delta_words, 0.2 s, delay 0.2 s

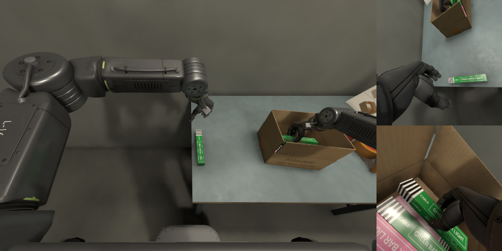R 502 555 385, -4 96 -27, 0 27 96, 28, tips 14 16 105, 18 57 106, 3 56 105, -11 54 102, -23 52 92. L 37 379 359, -32 95 1, -77 -25 -59, 56, tips 12 -5 105, 17 -73 106, 4 -74 105, -11 -74 102, -23 -75 91. Base. Head 0 50. Camera 646, 0 77 64, 100 0 0

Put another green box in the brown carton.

R left 2 down 12 near 10 tipaway 0 close 14t498512498i500494498m501496499r500499500l500500500 L right 0t500500500i500500500m500500500r500500500l500500500 B500500500
